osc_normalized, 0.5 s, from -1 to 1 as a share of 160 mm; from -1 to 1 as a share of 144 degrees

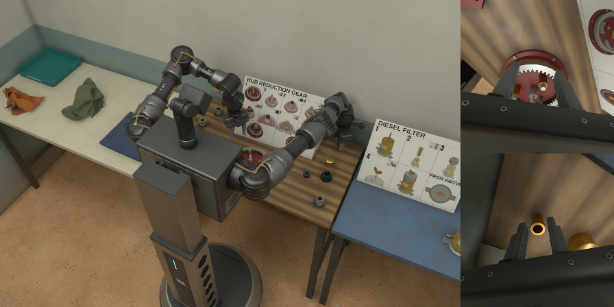R 687 -367 36, 0 0 -100, -74 -67 0, 31. L 444 51 128, -7 -9 -99, 79 -61 0, 54. Base. Camera -710 -721 1565, 54 39 -75, 52 -85 -6

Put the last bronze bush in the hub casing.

[-0.005, 0.001, -0.004, 0.000, 0.000, 0.000, 1.00, 0.195, 0.720, -0.046, 0.015, -0.013, 0.003, 0.03, 0.000, 0.000, 0.000]
